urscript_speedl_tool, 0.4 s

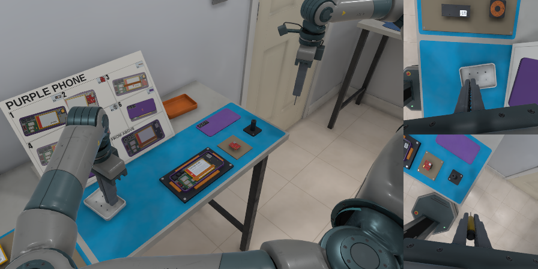R 319 545 849, 0 100 0, 40 0 92, 14. L -238 662 497, 0 100 0, -82 0 58, 3. Base. Camera 1545, 0 66 75, 100 0 0

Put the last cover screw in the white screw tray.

speedl(in_tool([0.000, 0.000, 0.000, 0.00, 0.00, 0.00]), a=5) # right
rq_move(255) # right
speedl(in_tool([-0.002, 0.001, 0.011, 0.00, 0.00, 0.00]), a=5) # left
rq_move(246) # left
set_base([0.000, 0.000, 0.000])
